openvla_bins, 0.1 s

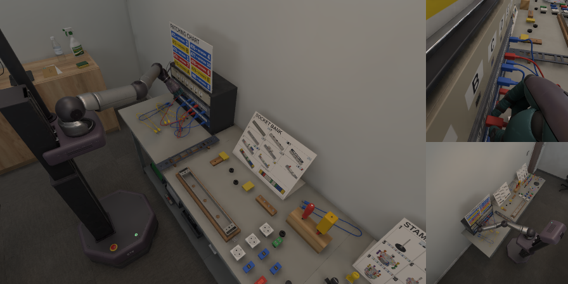R -214 -346 1621, 44 40 80, 51 62 -59, 3, tips 11 37 123, 15 63 127, 7 45 63, -10 43 56, -22 42 51. Base. Camera 1842, 2 -71 -70

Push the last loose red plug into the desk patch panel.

123 123 119 127 125 126 36 129 122 129 128 132 127 128 126 131 128 126 130 129 126 130 128 128 128
